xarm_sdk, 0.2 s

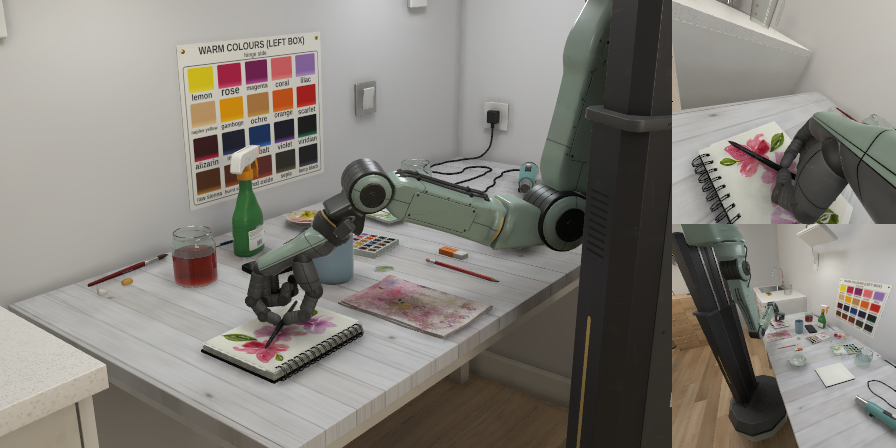R 77 553 32, -16 12 -98, 46 89 3, 0, tips 22 43 128, 25 64 131, 8 53 82, -14 49 73. Base. Camera -1018 731 557, 92 -23 -31, -25 -97 -2
arm.set_servo_cartesian([77.4, 553.4, 32.0, 178.2, -11.3, 153.2])
arm.set_gripper_position(0)
arm.move_thumb(22.2, 42.9, 128.5)
arm.move_index(24.9, 64.3, 131.0)
arm.move_middle(8.4, 52.6, 81.9)
arm.move_ring(-13.9, 49.3, 72.9)
base.move(0.0, 0.0, 0.0)

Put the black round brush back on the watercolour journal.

arm.set_servo_cartesian([76.6, 550.3, 23.9, 177.9, -12.3, 151.8])
arm.move_thumb(22.4, 45.2, 128.1)
arm.move_index(25.1, 61.8, 129.6)
arm.move_middle(8.2, 52.7, 81.8)
arm.move_ring(-13.9, 49.3, 73.0)
base.move(0.3, 0.0, 0.0)
